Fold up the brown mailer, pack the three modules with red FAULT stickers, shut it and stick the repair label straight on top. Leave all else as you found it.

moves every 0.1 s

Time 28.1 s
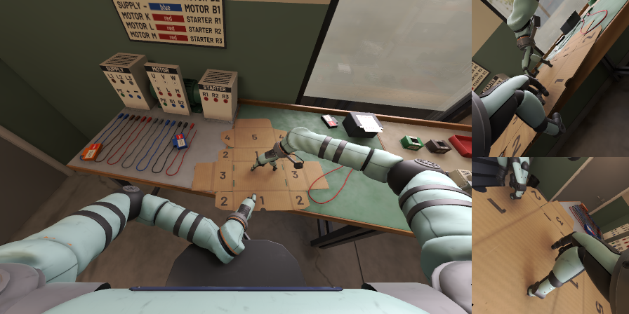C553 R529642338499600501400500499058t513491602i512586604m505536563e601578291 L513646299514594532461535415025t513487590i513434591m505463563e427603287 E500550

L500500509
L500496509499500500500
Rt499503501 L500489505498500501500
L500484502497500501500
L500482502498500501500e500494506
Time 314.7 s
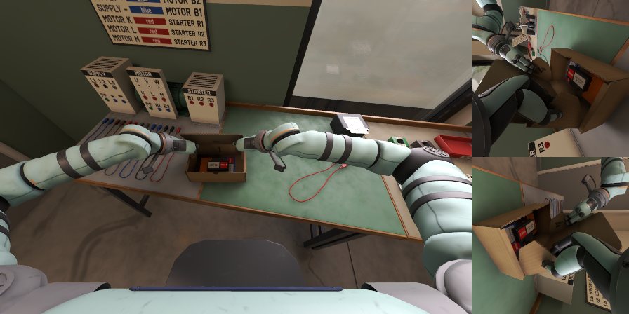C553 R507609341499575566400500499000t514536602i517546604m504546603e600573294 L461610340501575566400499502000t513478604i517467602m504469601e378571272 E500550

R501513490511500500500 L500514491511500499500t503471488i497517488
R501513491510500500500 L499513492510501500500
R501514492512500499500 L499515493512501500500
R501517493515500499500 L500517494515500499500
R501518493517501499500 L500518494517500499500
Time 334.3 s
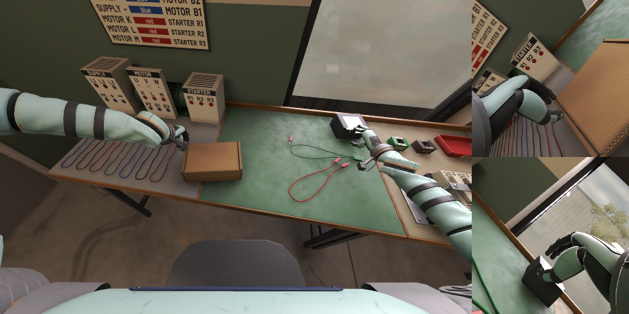C553 R626620364499571571495429571030t513519604i518560605m504563605e622590246 L452610345502600503491503400024t513479605i517442605m503442605e391530291 E500550

R549515511508510503500t500506499i500495499m500497499
R525508506t501514496i500490497m500493498
R506502502t500499500i500500501m500500501
R499499500501502500500t500495501i500504501m500499501
Rm500501501
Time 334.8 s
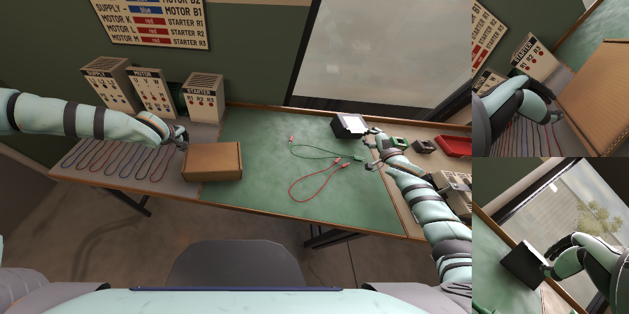C553 R640624367504566575503424565019t513525603i518556605m504559605e616596252 L452610345502600503491503400024t513479605i517442605m503442605e391530291 E500550

Ri500503500
hold
hold
R498498500 L498499500
R496497500
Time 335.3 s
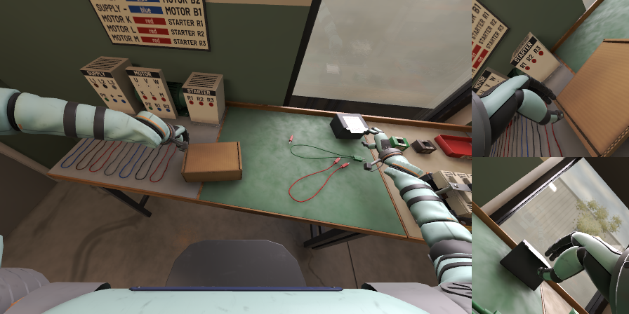C553 R640625367504565576504424565026t513520604i518558605m504559605e616596252 L452610345502600503491503400024t513479605i517442605m503442605e391530291 E500550

L498499499
hold
hold
R500499500 L499499499
R501500507
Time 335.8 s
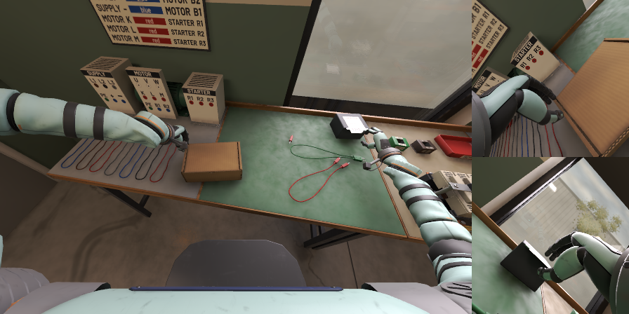C553 R640625368504565576504424565026t513520604i518558605m504559605e616596252 L452610345502600503491503400024t513479605i517442605m503442605e390530291 E500550

R502501514500499500500t500501500i500499500m500499500
R502502517t500504500i500498500
R502501517t500501500i500499500m500498500
R501500516t500502500m500499500
R500499513t500505499i500497499m500498499
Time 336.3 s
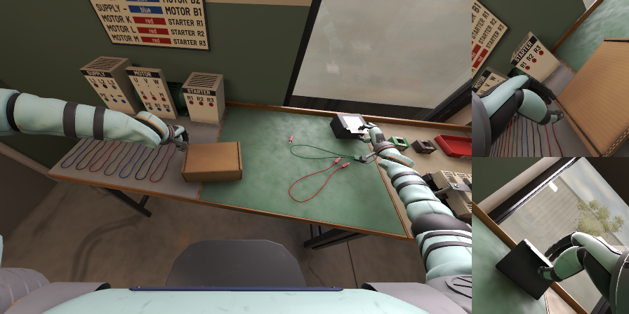C553 R641626377503565576503424565022t513522604i518557605m504557605e612594265 L452610345501600503491503400024t513479605i517442605m503442605e390531291 E500550

R500498508t500504500i500496500m500496500
R500497504
Rt500502501m500496501
Rt500499500i500501500m500501500
Rt500504499i500497499m500499499
Rt499502500i500499500m500498500
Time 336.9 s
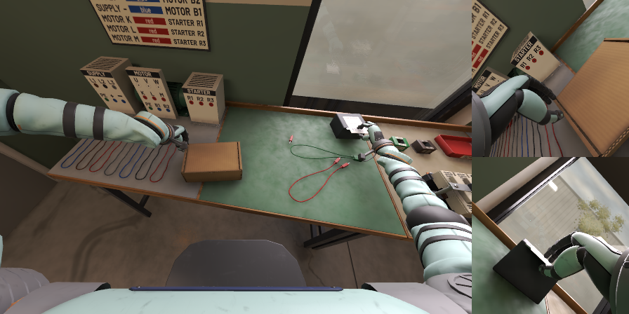C553 R641626379503565576503424565013t513527604i518553605m504553605e611592269 L452610345502600503491503400024t513479605i517442605m503442605e390530291 E500550

Rt499503500i500497500m500496500
Rt500502501i500498501m500496501
Rt500504500i500496500m500495500
Rt500504500i500496500m500495500
Rt500505500i500495500m500499500
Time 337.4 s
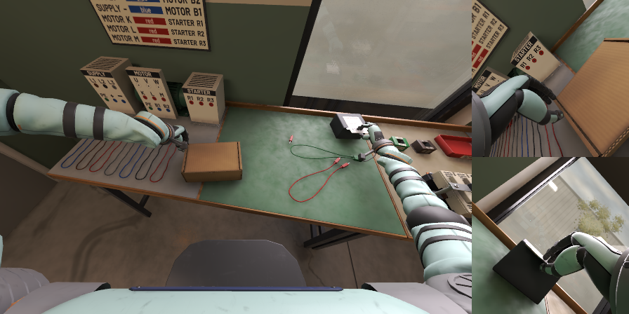C553 R641626379503565576503424565006t513530605i518549605m504549606e611592269 L452610345502600503491503400024t513479605i517442605m503442605e390531291 E500550

Rt500504500i500496500m500500499
Rt500502500i500499500m500497499
Rt501506497i500497498m500496498
Rt501508497i500496498m500495499
hold
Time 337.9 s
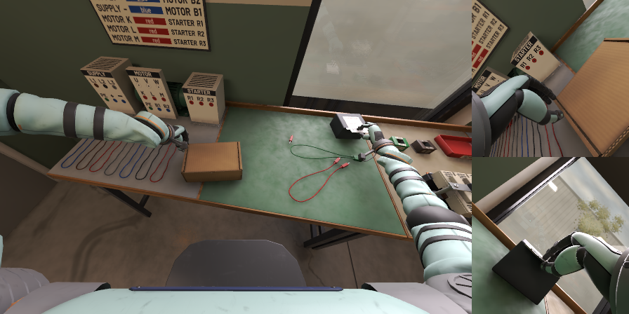C553 R641626379503565576503424565003t513533604i518547605m503549606e611592269 L452610345502600503491503400024t513479605i517442605m503442605e391531291 E500550

Rt501506498
Rt501506498
Rt501506498i499495498m500495498
Rt501507498
Rt501508498i499494498m500494498
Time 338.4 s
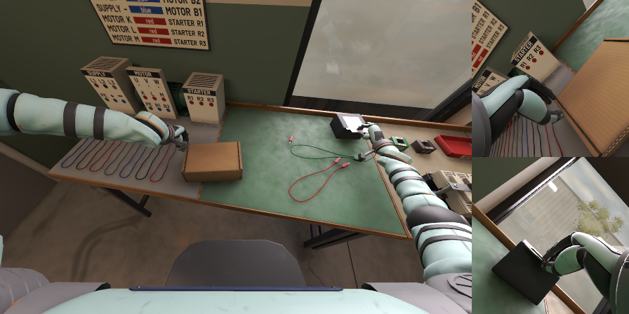C553 R641626379503565576503424565001t513534604i517547605m503549606e611592269 L452610345502600503491503400024t513479605i517442605m503442605e391531291 E500550

Rt501508497
hold
Rm501494497
Rt501506498
R500500499
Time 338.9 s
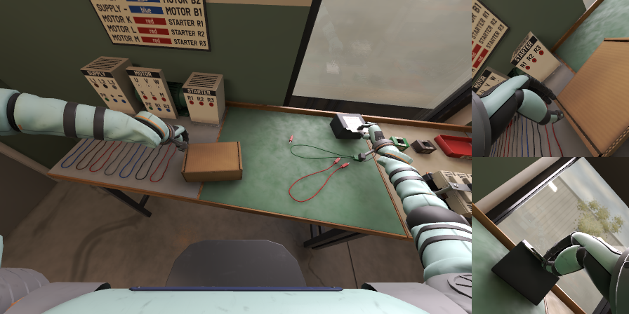C553 R641626379504565576503424565000t513535603i517547605m503549606e611592269 L452610345502600503491503400024t513479605i517442605m503442605e391531291 E500550

R499493500
R499485501
R500477502
R500472500
R499466497
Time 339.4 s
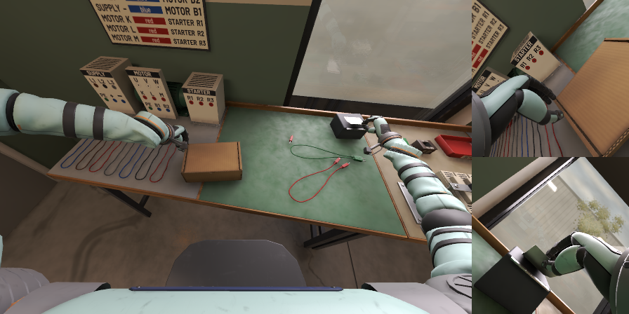C553 R641616380504566575503425566000t513536603i517545604m504545604e615589266 L452610345502600503491503400024t513479605i517442605m503442605e390530291 E500550

R499461496t500506498i500495498m500498500
R499459495
R498462494
R496475495500499500500m500497499
R492487496500498500500
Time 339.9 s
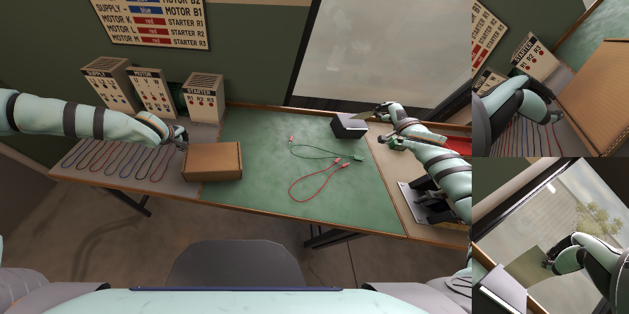C553 R640599378503566575503425566000t513536603i517545604m504545605e624579259 L452610345502600503491503400024t513479605i517442605m503442605e390531291 E500550

R484494496501495500500
R475497494501492500500
R465497491501490501500
R456497489501487501500
R448497488501484501500
